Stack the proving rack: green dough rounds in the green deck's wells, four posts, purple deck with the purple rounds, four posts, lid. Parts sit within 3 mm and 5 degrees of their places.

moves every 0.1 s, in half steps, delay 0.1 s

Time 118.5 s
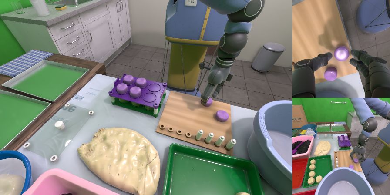C546 R570621358500600500570500572054t500461676i515537678m485537678e479483388

R502518503t500505500m500495500
R504506502t500505500i500494500
Rt500501500i500499500m500499500
Rt500503499i500498499m500499499
Ri500498499m500498499
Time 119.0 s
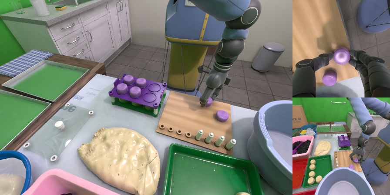C546 R571624358500600500570500572045t500465676i515533678m485533677e480484387

Rt500505499i500496499m500497499
R501496502m500497500
R501480502
R498460501
R486440500e483458522
R467428500
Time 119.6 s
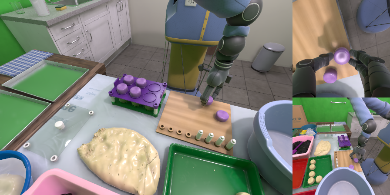C546 R570620358500600500570500572044t500466676i515533678m485533678e479482388

R440430498
R418446497
R404464497e426478548
R401472496
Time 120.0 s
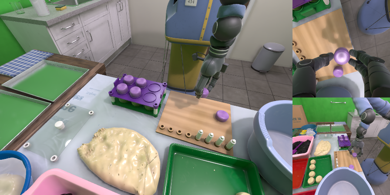C546 R556606358501600500570500572043t500467676i515533678m485533678e464472399

R398476495
R401478496
R398478495e434488553
R399478497
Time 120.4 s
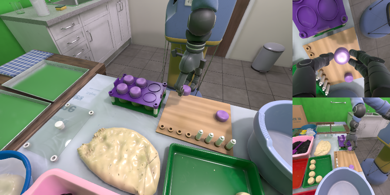C546 R534602356501600500570499572043t500467676i515532678m485532678e448469411

R399478497
R401480496
R402484495i500496499m500497499e450494552
R412488496e458496545
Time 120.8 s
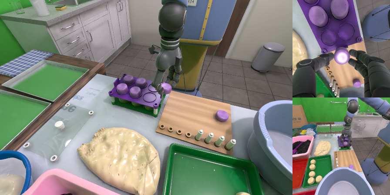C546 R515599356501600500570499572043t500467676i515532678m485532678e438469420

R439498496499500503500
R464510499i500497500m500498500
R488512500
R498504501
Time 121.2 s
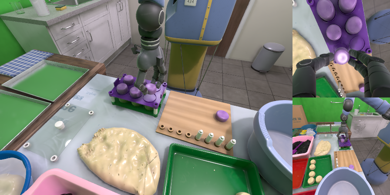C546 R500599355500600500570500572042t500467676i515531678m485531678e431469426

hold
hold
hold
hold
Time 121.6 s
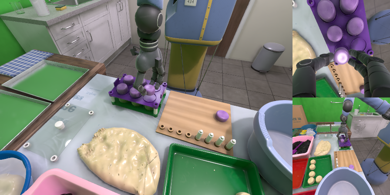C546 R500600355500600500570500572042t500467676i515531678m485531678e431469426

R503518501
R504536502
R504540502
R503528501
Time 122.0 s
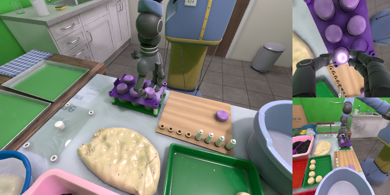C546 R501606355500600500570500572042t500467676i515531678m485531678e430473424

R503514501
Rt500504499
hold
hold
R501496502t500502500
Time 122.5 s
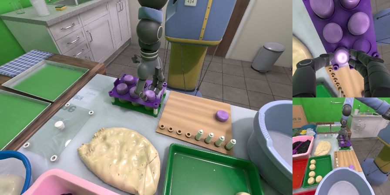C546 R501608355500600500570500572041t500468676i515531678m485531678e430474423

Rt500501500i500499500m500499500
Rt500499500i500501500m500501500
Rt500498500i500502500m500502500
Rt500496500i500504500m500504500
Rt500495500i500505500m500505500
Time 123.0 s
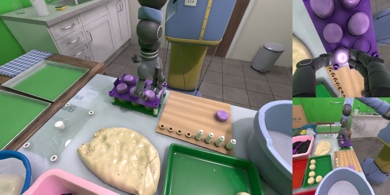C546 R501608355500600500570500572044t500466676i515533678m485532678e430474424

Rt500497500i500505500
Rt500498500i500503500
R503494501t500499500
R503478501m500501500
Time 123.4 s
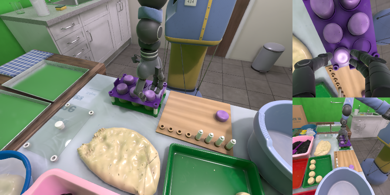C546 R501608355500600500570500572053t500462676i515537678m485537678e430474424

R507460500e504478510
R526456496e516476499
R551466492e532482480
R581488482e549496453
